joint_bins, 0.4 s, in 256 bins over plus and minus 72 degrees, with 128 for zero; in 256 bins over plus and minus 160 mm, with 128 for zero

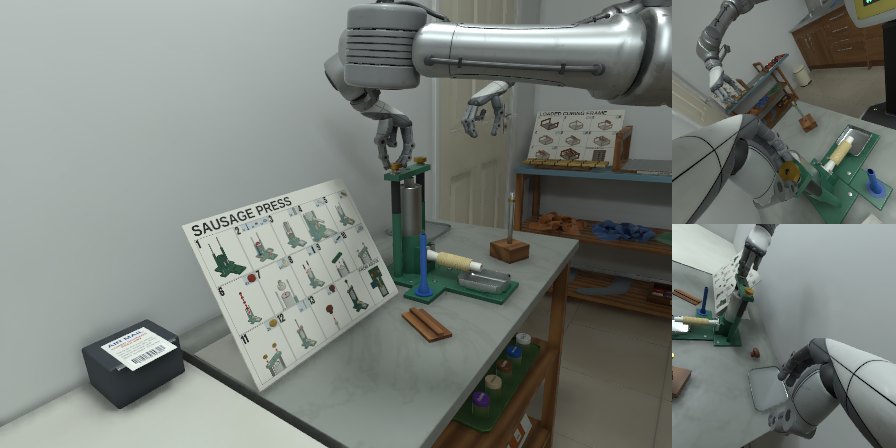R joints 109 91 -112 110 118 -39 -17, 614 -383 1053, 0 0 -100, 71 70 -1, 45, tips 14 20 134, 25 81 135, 7 81 135, -11 43 71. L joints 89 48 -71 87 127 -70 -56, 645 59 1036, 0 -1 -100, 32 95 0, 23, tips 15 -29 134, 26 -68 135, 7 -67 135, -11 -46 60. Torso joints 692. Base. Camera 109 899 1202, 63 -72 -30, -77 -64 -7

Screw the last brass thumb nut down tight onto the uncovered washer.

128 128 128 128 128 128 128 109 128 128 128 128 128 128 128 128 128 128 128 128 128 130 127 131 126 133 136 56 130 140 131 129 120 130 128 124 130 128 128 128 128 128 128 128
